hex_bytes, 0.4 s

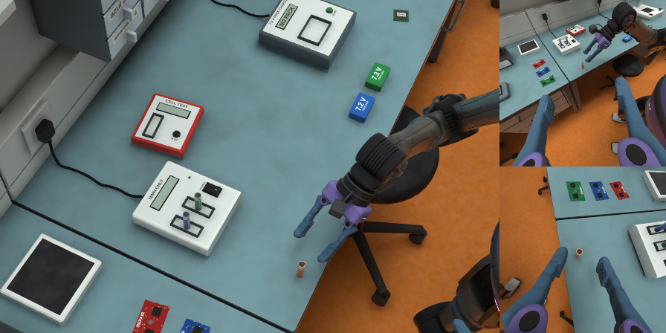R 160 1280 671, -51 75 -42, -64 0 77, 50. L 306 1098 392, -45 54 71, 77 -17 62, 100. Camera 1374, 3 84 55, 100 -3 0

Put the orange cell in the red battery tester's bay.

7E57D67F78008037F17F9800800800800800800000
